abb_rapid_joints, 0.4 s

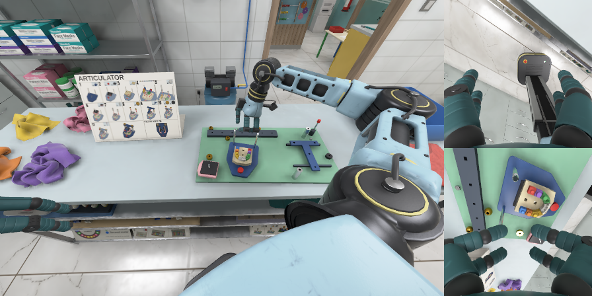R joints 79 80 -78 103 -80 83 47, 451 -357 155, 7 24 -97, -91 41 4, 27, tips 19 -20 109, 19 23 110, -19 24 110, -19 -23 110. L joints 125 65 -100 128 -66 98 -27, 350 216 275, 0 0 -100, 0 -100 0, 112, tips 19 66 131, 19 -66 131, -19 -66 131, -19 66 131. Torso joints 738. Base. Head -33 50. Camera 118 -43 574, 54 -35 -76, -55 -84 0
T_ROB_R: MoveAbsJ [79.5,80.4,-77.9,103.5,-80.0,83.0,46.7], vmax, fine, tool0;
T_ROB_R: g_MoveTo 27.1;
T_ROB_R: Set_thumb [18.6,-19.9,109.3];
T_ROB_R: Set_index [18.6,23.4,109.8];
T_ROB_R: Set_middle [-18.6,23.7,110.2];
T_ROB_R: Set_ring [-18.6,-23.3,109.9];
T_ROB_L: MoveAbsJ [124.6,64.9,-100.3,127.7,-65.5,97.8,-26.8], vmax, fine, tool0;
T_ROB_L: g_MoveTo 111.7;
T_ROB_L: Set_thumb [18.6,66.1,131.0];
T_ROB_L: Set_index [18.6,-66.1,131.0];
T_ROB_L: Set_middle [-18.6,-66.1,131.0];
T_ROB_L: Set_ring [-18.6,66.1,131.0];
Set_torso [738.3];
Set_base [0.0,0.0,0.0];
Set_head [-33.2,49.7];

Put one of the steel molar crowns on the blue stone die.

T_ROB_R: MoveAbsJ [80.7,76.3,-78.7,96.0,-87.1,78.8,74.4], vmax, fine, tool0;
T_ROB_R: g_MoveTo 17.6;
T_ROB_R: Set_thumb [18.6,-15.6,108.8];
T_ROB_R: Set_index [18.6,17.4,107.9];
T_ROB_R: Set_middle [-18.6,16.5,108.2];
T_ROB_R: Set_ring [-18.6,-16.3,108.0];
Set_base [0.0,0.1,0.0];
